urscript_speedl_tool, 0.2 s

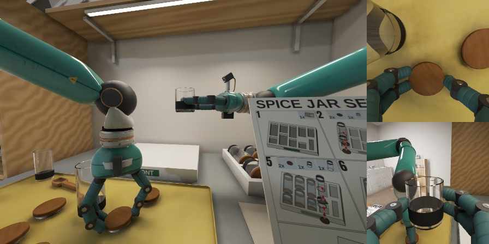R 12 -29 335, -99 -1 -14, -14 0 99, 44, tips 0 -34 145, 12 27 146, -12 27 146. L -132 210 238, -1 100 -1, 90 2 43, 43, tips 0 30 145, 12 -30 146, -12 -30 146. Base. Camera 235, 0 8 100, 100 0 0

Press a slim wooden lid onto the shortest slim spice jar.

speedl(in_tool([0.000, 0.000, 0.000, 0.00, 0.00, 0.00]), a=5) # right
rq_move(195) # right
set_thumb([0.000, 0.000, 0.000]) # right
set_index([0.000, 0.000, 0.000]) # right
set_middle([0.000, 0.000, 0.000]) # right
speedl(in_tool([0.000, -0.001, -0.070, 0.00, 0.00, 0.00]), a=5) # left
rq_move(198) # left
set_thumb([0.000, -0.010, -0.003]) # left
set_index([0.000, 0.011, -0.002]) # left
set_middle([0.000, 0.011, -0.003]) # left
set_base([0.000, 0.000, 0.00])
